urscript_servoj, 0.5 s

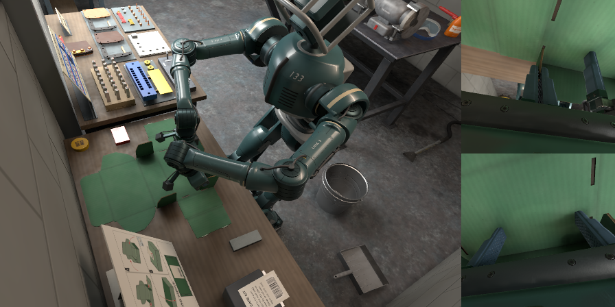R joints 83 15 -96 87 -98 81 -107, 463 -14 795, 2 0 -100, 0 -100 0, 109. L joints 87 25 -97 74 -71 99 -131, 455 131 842, -44 0 -90, 0 -100 0, 3. Torso joints 312. Base. Camera 727 595 1647, -39 -51 -77, -87 48 13
servoj([1.4439, 0.2631, -1.6755, 1.5106, -1.7019, 1.4218, -1.8724]) # right
rq_move(3) # right
servoj([1.5189, 0.4397, -1.6848, 1.2954, -1.2346, 1.7260, -2.2809]) # left
rq_move(248) # left
set_torso([0.312])
set_base([0.000, 0.000, 0.0000])

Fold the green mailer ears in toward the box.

servoj([1.4258, 0.2622, -1.6901, 1.5050, -1.7124, 1.4063, -1.8879]) # right
rq_move(0) # right
servoj([1.5042, 0.4297, -1.6899, 1.2730, -1.2500, 1.7069, -2.2888]) # left
rq_move(204) # left
set_torso([0.311])
set_base([0.000, 0.000, 0.0001])
